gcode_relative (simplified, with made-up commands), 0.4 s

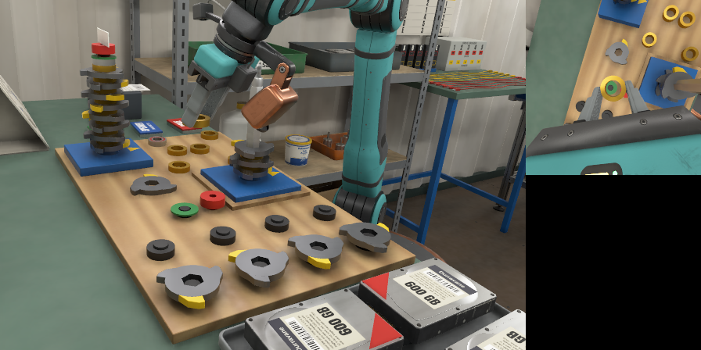R 647 371 1043, 30 -33 -89, -75 -67 -1, 42. Camera 833 1107 1255, -35 -86 -38, -93 35 8

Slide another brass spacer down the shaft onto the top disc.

G91 G1 X-66.9 Y-41.2 Z66.6 A-0.3 B0.0 C-18.0 S30.4
